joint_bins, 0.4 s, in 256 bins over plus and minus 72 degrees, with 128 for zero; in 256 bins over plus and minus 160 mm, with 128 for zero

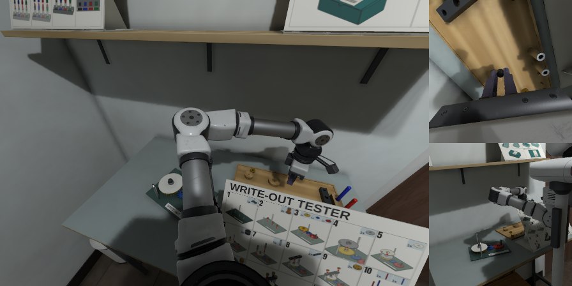R joints -28 108 92 109 74 82 33, 660 -217 1003, 1 0 -100, -92 39 -1, 15. Torso joints 671. Base. Camera 255 15 1474, 77 14 -63, 17 -98 0

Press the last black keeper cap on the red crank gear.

99 129 122 148 128 127 136 1 128 128 128 128
